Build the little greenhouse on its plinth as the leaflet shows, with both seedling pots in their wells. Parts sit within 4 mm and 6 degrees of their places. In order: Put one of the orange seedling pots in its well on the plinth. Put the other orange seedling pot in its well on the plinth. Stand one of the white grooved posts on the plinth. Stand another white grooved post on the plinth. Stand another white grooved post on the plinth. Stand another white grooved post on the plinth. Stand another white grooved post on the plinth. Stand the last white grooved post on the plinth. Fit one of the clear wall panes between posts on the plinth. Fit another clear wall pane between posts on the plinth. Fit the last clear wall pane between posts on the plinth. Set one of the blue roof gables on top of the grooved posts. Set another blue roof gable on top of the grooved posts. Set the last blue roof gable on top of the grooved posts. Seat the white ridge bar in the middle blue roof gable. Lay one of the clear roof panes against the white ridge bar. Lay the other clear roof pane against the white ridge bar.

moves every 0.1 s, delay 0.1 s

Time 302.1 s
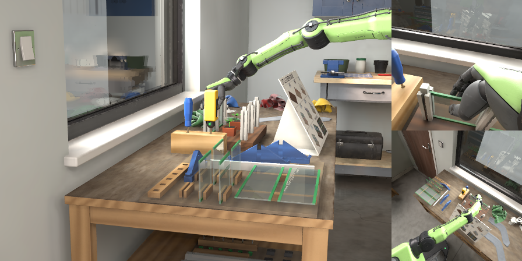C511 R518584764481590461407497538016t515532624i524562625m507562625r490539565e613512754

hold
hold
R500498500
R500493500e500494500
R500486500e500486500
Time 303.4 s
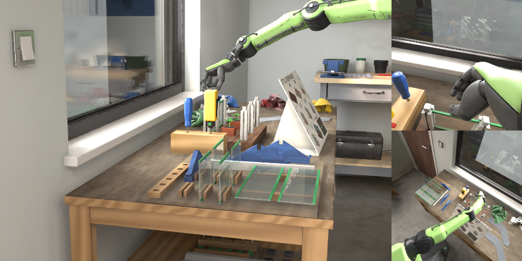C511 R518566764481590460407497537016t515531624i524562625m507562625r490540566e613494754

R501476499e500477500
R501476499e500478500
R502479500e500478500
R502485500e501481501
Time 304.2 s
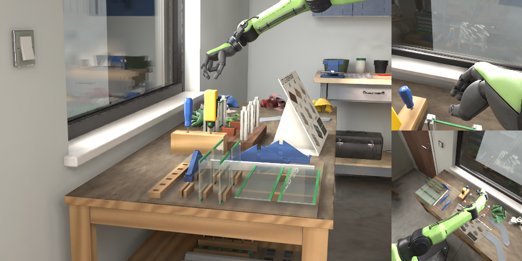C511 R518552764481590461407497537016t515531624i524562625m507562625r490540566e613480754

hold
hold
B504500502
B514500506
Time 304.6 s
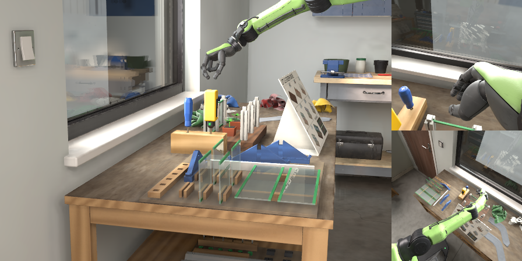C511 R518552764481590460407497537016t515531624i524562625m507562625r490540566e613480754

B527500513
R498501496501500500500 B539501519
B549501525
R498500495 B557502527
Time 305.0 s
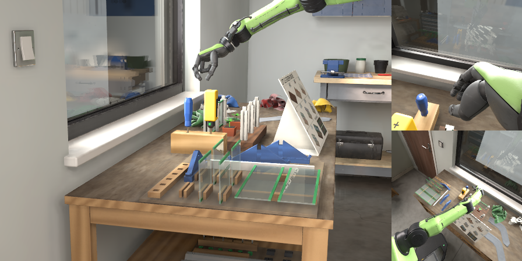C511 R506552741483590460406496533016t515531624i524562625m507562625r490540566e601480736

B562502529
B564502528
R501499500 B564502527
B561502527
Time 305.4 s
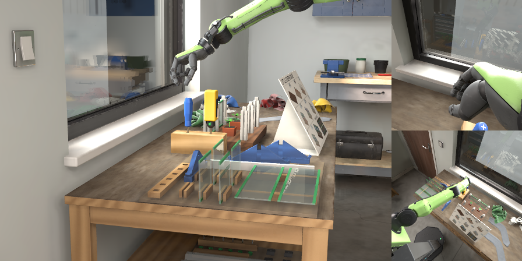C511 R488552698486590459403496524016t515531624i524562625m507562625r490540566e583480702

B555501524
B546501520
B536501516
R503498504 B524501511
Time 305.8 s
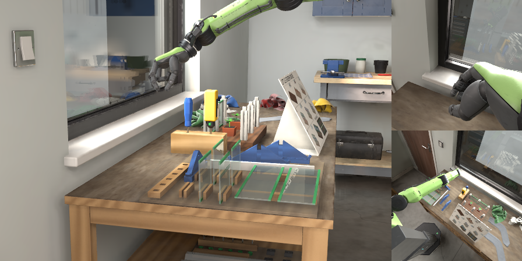C511 R476552665489590458402496518016t515531624i524562625m507562625r490540566e572480675

B511500504
hold
hold
hold
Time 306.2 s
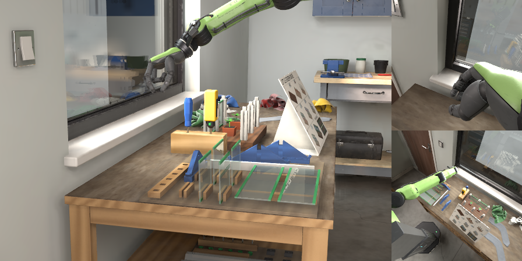C511 R476552662489590458402496517016t515531624i524562625m507562625r490540566e570479672

hold
hold
R505501495504492500500
R510503492508484499500
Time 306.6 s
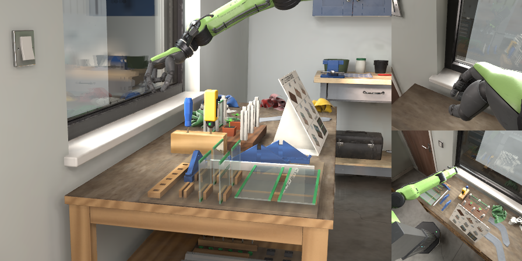C511 R476552661491591460401496513016t515531624i524562625m507562625r490540566e570479672

R514503489511478499500
R516503486512473500500
R517503485512471501500
R518503487512471501500
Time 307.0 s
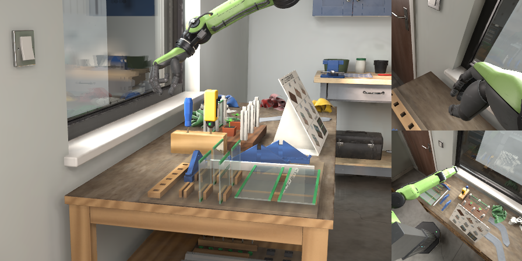C511 R482554657502596473402496480016t515531624i524562625m507562625r490540566e570478671

R518502489511470501500
R518501489509470502500
R518500490508470503500
R517500490508470503500
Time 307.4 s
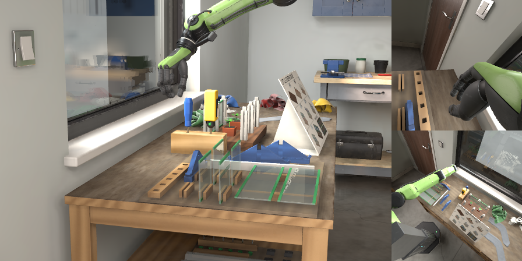C511 R491555652507599492424500435016t515531624i524562625m507562625r490540566e569476669

R517499491507470503500
R517498491506469504500
R516497492504469505500
R516497492503469505500
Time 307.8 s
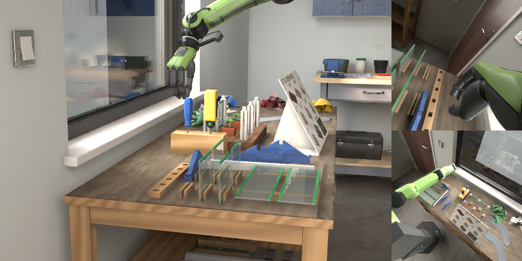C511 R496554649503600503455504411016t515531624i524562625m507562625r490540566e568475667

R516497492502470505500
R516496492502470505500
R515495492500469505500
R515495492499469506500
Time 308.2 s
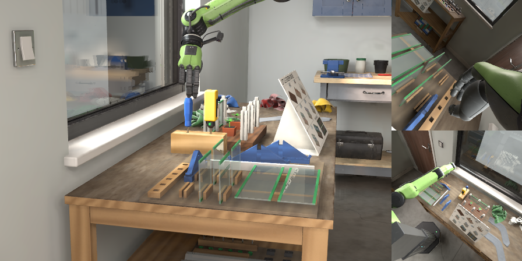C511 R503553646492600504504505400016t515531624i524562625m507562625r490540566e567473665

R514495492498470506500
R514494492496470506500
R515493491495470506500
R515493491494471505500
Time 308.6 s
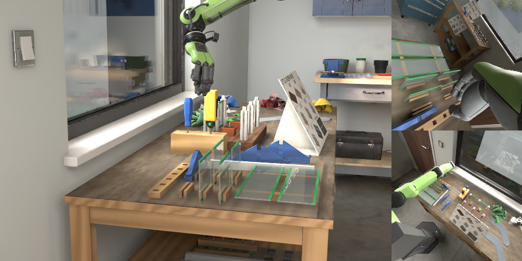C511 R508550642482598493547502412016t515531624i524562625m507562625r490540566e566472663

R515492491493471505500
R514492491492471506500
R515491491491471506500
R515490491490473505500
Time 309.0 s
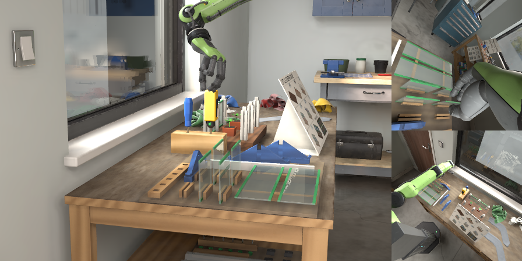C511 R514547637481595473580499440016t515531624i524562625m507562625r490540566e566471661

R515490492489475504500
R514491492489477504500
R510493494492482503500
R507494496494488502500
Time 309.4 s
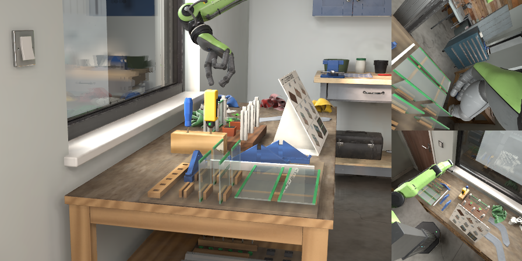C511 R520543633488588454595498470016t515531624i524562625m507562625r490540566e565470659

R504497498
hold
R501500500500500500500
hold
hold
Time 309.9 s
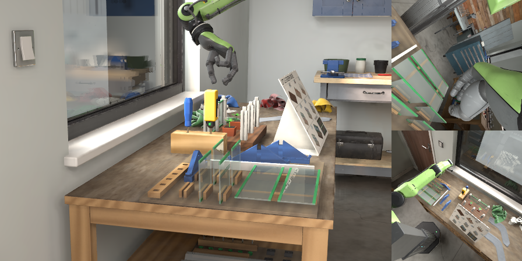C511 R521542633490587451597497475016t515531624i524562625m507562625r490540566e565470659

R500503500e500503500
R500509500e500509500
R500516500e500516500
R500521500e500520500
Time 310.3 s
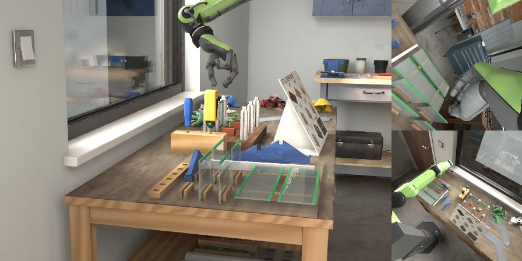C511 R521546633489587451597498475016t515531624i524562625m507562625r490540566e565474659

R500526500e500522501
R500527500e500523501
R499525500e500523500
R499522500e500522500
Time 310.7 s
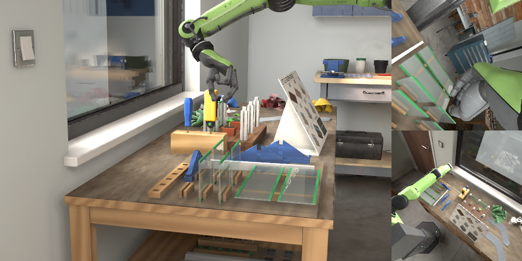C511 R521557633489587452597498474016t515531624i524562625m507562625r490540566e565484659

R499522500e500522500
R499522499e500522500
R500522499e500522500
R500522500e500522500
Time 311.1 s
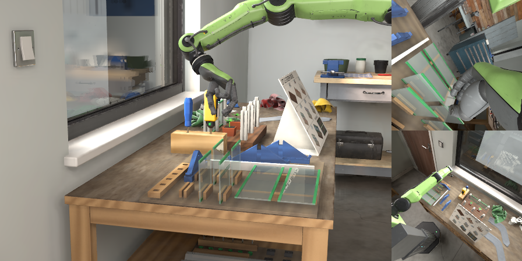C511 R521567633489587451597498474016t515531624i524562625m507562625r490540566e565494659

R500522500e500522500
R499523500e500522500
R499522500e500522500
R500518500e500521499
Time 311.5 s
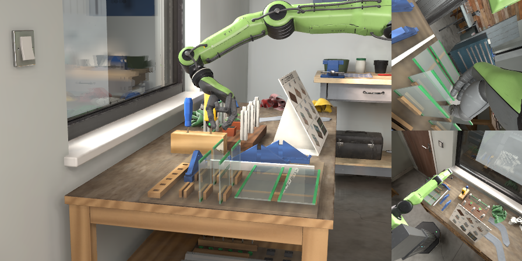C511 R521577633489587451597498474016t515531624i524562625m507562625r490540566e565504659

R500512500e500516499
Re500507499
hold
hold
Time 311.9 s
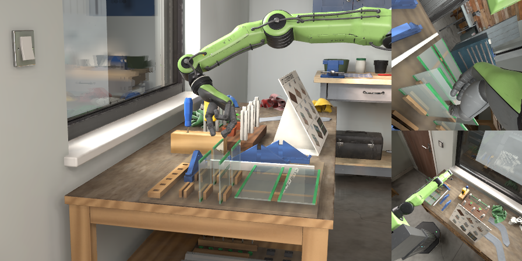C511 R521580633490587451597497475016t515531624i524562625m507562625r490540566e565508659

hold
hold
R500501500
R500505500e500505500
R501512500e500513500
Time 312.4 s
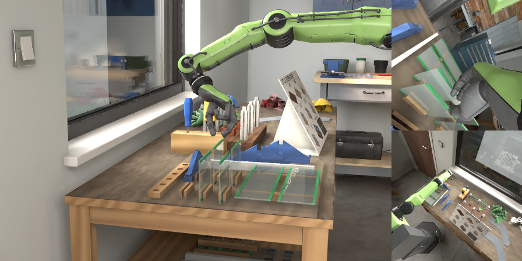C511 R521581633489587451597498475016t515531624i524562625m507562625r490540566e565508659

R500519500e500519500
R499522500e500522500
R500519500e500521499
R500511499e500513499
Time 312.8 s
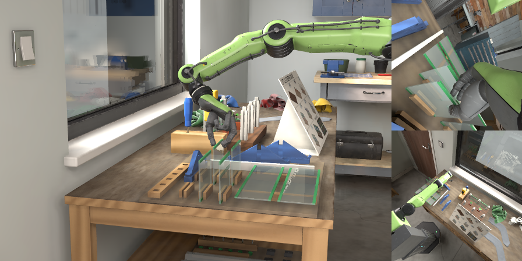C511 R521589633490587451597497475016t515531624i524562625m507562625r490540566e565517659

hold
hold
R501500500
hold
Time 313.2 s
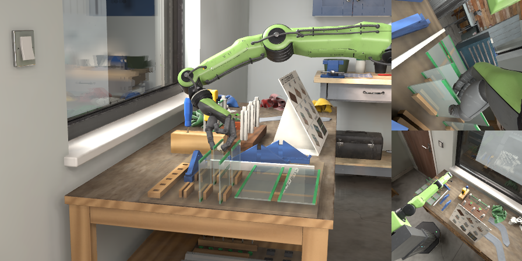C511 R521590632489587451597498475016t515531624i524562625m507562625r490540566e565518659

hold
Rt500504500i500496500m500495500
hold
Ri500496500m500495500
Rt500503500i500496500m500495500
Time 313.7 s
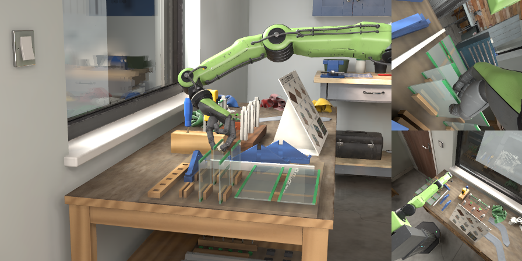C511 R521590632490587451597497475010t515534624i524559625m507559625r490540566e565518659

Rt500503500i500496500m500495500
Rt500503500i499495500m500495500
Rt500504500i499495500m500496500
Rt501500500i500498500m499499499
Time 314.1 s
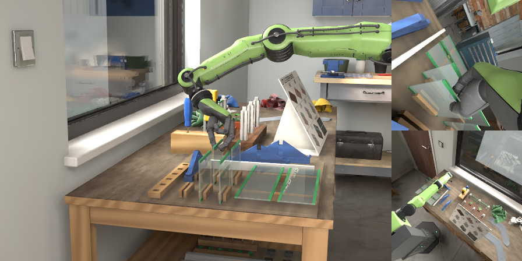C511 R521590633490587451597497475003t515537624i524555625m507554626r490540566e565518659

Rt501505498i500499499m499498498r500500499
Rt501509496i499498498m499496497r500500497
Rt501510497
Ri499497498m500495498r500500497
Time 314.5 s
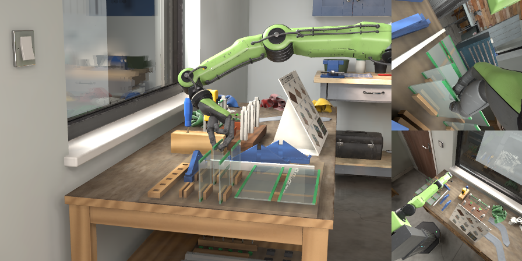C511 R521590633490587451597497475000t515538624i524554625m506553625r490540564e565518659

Rr500500497
Ri499496499
Rt500508497r500501497
hold
Rr500501497
R500500501
hold
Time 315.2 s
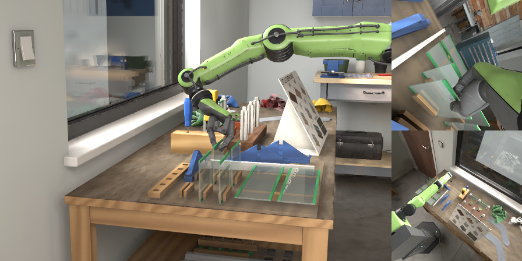C511 R521590633490587451597497475000t515538624i523553625m507553625r490541559e565518659

Ri500497499r500501498
hold
hold
Ri499497499r500500502
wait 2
Rr500499502
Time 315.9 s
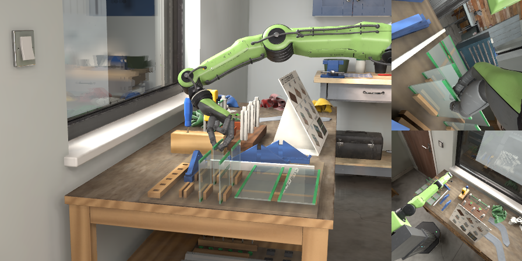C511 R521590633489587451597498475000t515538624i523553625m506553625r490542558e565518659

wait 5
R501498500
R501494500e500494500
R500488500e500488500
R501482500e500482500
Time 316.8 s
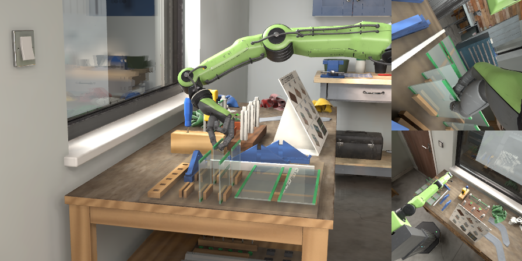C511 R521589633490587451597497475000t515538624i523553625m507553625r490541559e565515659

R501477500e500479500
R501473500e500476499
R501471499e500477499
R501474499e500477499
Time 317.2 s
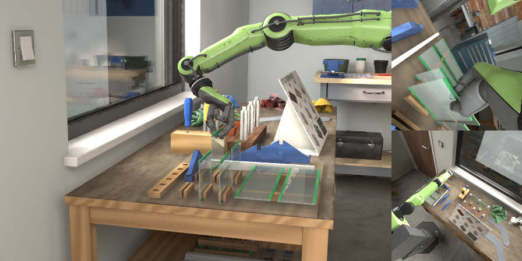C511 R521578633490587451597497475000t515538624i523553625m506553625r490541559e565506659

R501475500e500478500
R501477500e500478500
R501476500e500478500
R501477500e500478500
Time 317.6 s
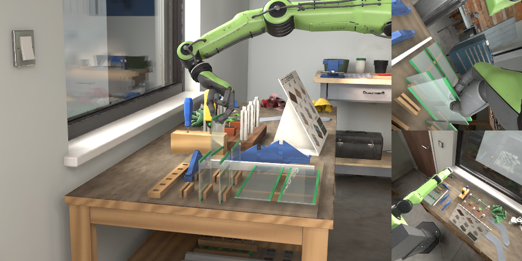C511 R521568633490587451597497475000t515538624i523554625m506553625r490541559e565496659

R501476500e500478500
R502477500e500478500
R502477500e500478500
R501477500e500478500
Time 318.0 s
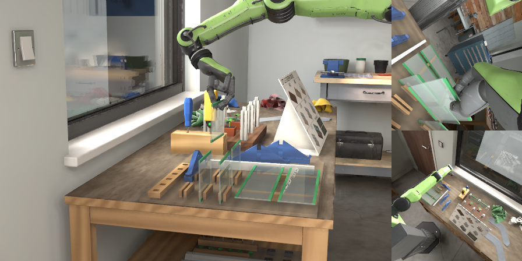C511 R521558633490587451597497475000t515538624i523554625m506553625r490541559e565486659

R501477500e500478500
R501478500e500478500
R501482500e500479501
R501488500e500485501
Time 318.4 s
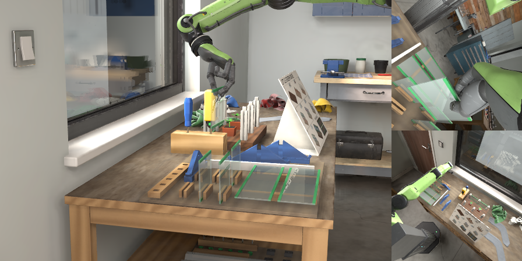C511 R521549633490587451597497475000t515538624i523554625m506553625r490541559e565476659

hold
hold
hold
hold
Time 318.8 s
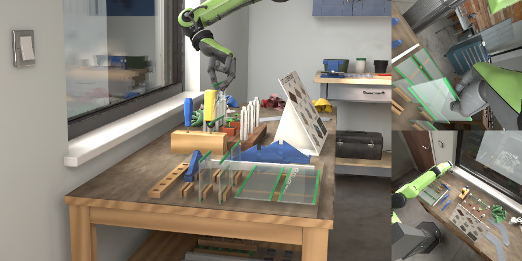C511 R521547633489587451597497475000t515538624i523554625m506553625r490541559e565474659

hold
hold
R501494500e500495500
R500486500e500487500
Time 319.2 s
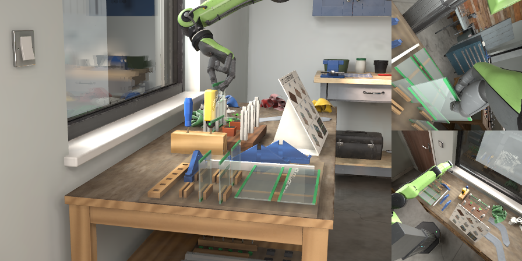C511 R521547633490587451597497475000t515538624i523554625m506553625r490541559e565474659

R500479500e500481500
R501476500e500478499
R502476500e500478500
R501481500e500480500
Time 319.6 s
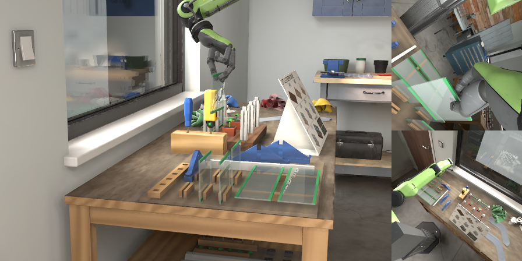C511 R521538633490587451597497475000t515538624i523554625m506553625r490541559e565464659

R501490500e500489500
hold
hold
hold
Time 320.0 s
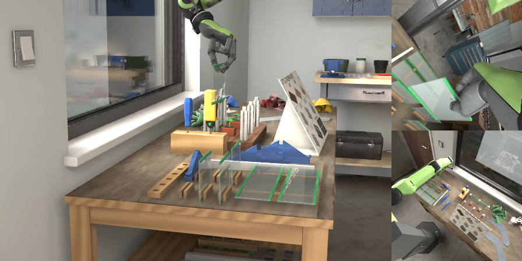C511 R521534633490587451597497475000t515538624i523554625m506553625r490541559e565462659

hold
R501489491500497499500
R501479482499495498500
R501473477499493498500
